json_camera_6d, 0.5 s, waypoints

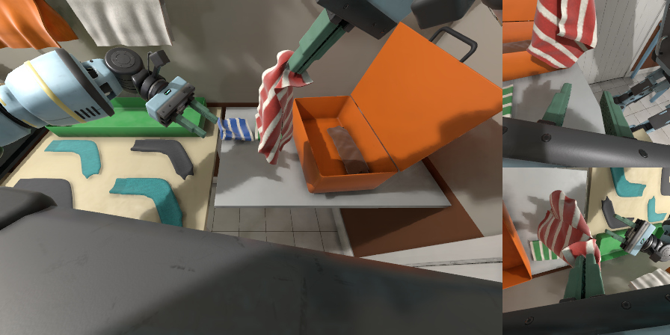R 72 -157 248, -45 26 86, -88 5 -47, 2. L -109 -104 413, 82 56 14, -46 78 -42, 41. Base. Head 9 57. Camera 1301, 0 -54 -84
{"right": {"position": [0.072, -0.157, 0.248], "rotation": [0.172, 0.963, -0.208, -0.879, 0.055, -0.474], "gripper": 0.002}, "left": {"position": [-0.109, -0.104, 0.413], "rotation": [0.343, -0.283, -0.895, -0.458, 0.782, -0.423], "gripper": 0.041}, "base": [0.000, 0.000, 0.000], "head": [0.160, 0.999]}

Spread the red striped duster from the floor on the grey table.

{"right": {"position": [0.067, -0.149, 0.243], "rotation": [0.319, 0.929, -0.186, -0.819, 0.171, -0.548], "gripper": 0.000}, "left": {"position": [-0.089, -0.108, 0.396], "rotation": [0.338, -0.253, -0.907, -0.561, 0.719, -0.410], "gripper": 0.041}, "base": [0.000, 0.000, 0.000], "head": [0.160, 0.998]}
